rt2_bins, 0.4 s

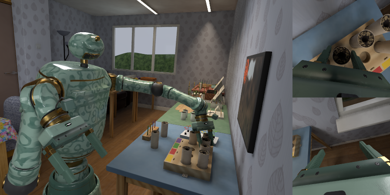R 455 -408 242, 71 1 -70, 0 -100 -1, 110. L 713 206 85, 30 -32 -90, -72 -69 0, 61. Base. Camera 730 -740 502, -36 91 -20, 93 37 5

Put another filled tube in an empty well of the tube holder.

0 128 128 128 128 128 128 0 128 128 139 128 129 128 109 128 128 128
